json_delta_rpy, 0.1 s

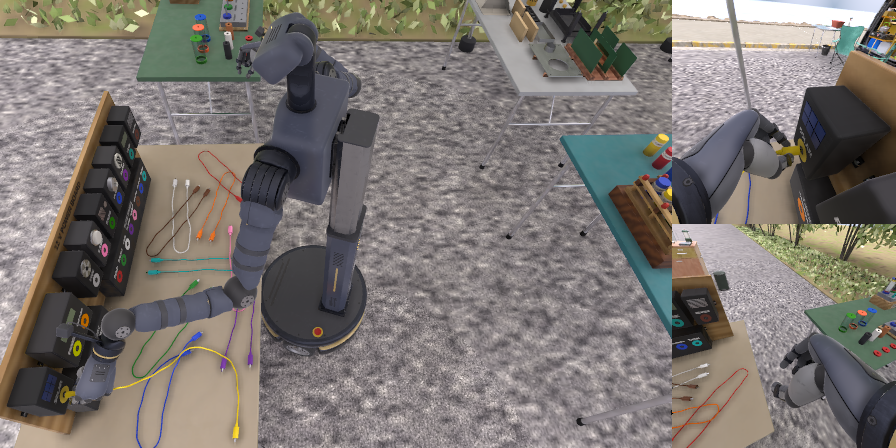R 406 -398 1117, 19 50 -85, 94 -34 0, 13, tips 15 27 124, 16 67 126, 6 43 74, -10 40 66, -22 39 60. L 385 752 987, 59 27 -76, 41 -91 0, 1, tips 14 -36 124, 17 -59 126, 7 -45 63, -10 -43 56, -22 -42 51. Base. Camera -222 804 2057, 10 -56 -82, -96 -26 6

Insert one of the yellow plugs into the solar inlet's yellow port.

{"right": {"grip": 0.13}, "left": {"position": {"x": -0.5, "y": -0.3, "z": 1.1}, "rotation": {"roll": 0.0, "pitch": 0.1, "yaw": 0.2}, "grip": 0.00, "thumb": {"thumb_x": -1.6, "thumb_y": 5.9, "thumb_z": 1.0}, "index": {"index_x": -0.7, "index_y": -6.3, "index_z": 1.2}}}
